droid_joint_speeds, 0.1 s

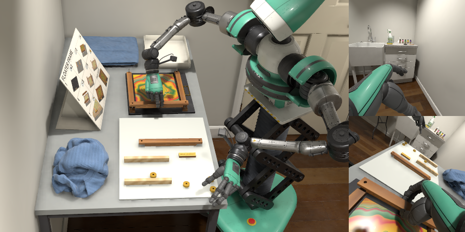R joints 72 77 -81 103 116 -55 -56, 430 -267 58, -11 5 -99, 35 94 0, 19, tips 15 29 124, 24 63 125, 6 63 125, -10 42 56, -22 42 51. L joints 88 74 -104 123 4 -82 153, 550 354 152, 74 -1 -67, -28 -91 -30, 96, tips 15 12 123, 24 -106 124, 6 -106 126, -10 -40 67, -21 -39 59. Torso joints 237. Base. Camera 1194 1163 1300, -40 -67 -63, -88 46 7

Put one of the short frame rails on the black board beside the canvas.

[0.00, -0.03, -0.01, -0.02, -0.05, 0.00, 0.07, 0.95, 0.000, 0.000, 0.000, 0.000, 0.000, 0.000, 0.000, 0.000, 0.000, 0.000, 0.000, 0.000, 0.000, 0.000, 0.000, 0.00, 0.00, 0.00, 0.00, 0.00, 0.00, 0.00, 0.00, 0.000, 0.000, 0.000, 0.000, 0.000, 0.000, 0.000, 0.000, 0.000, 0.000, 0.000, 0.000, 0.000, 0.000, 0.000, 0.000, 0.000, 0.000, 0.00]
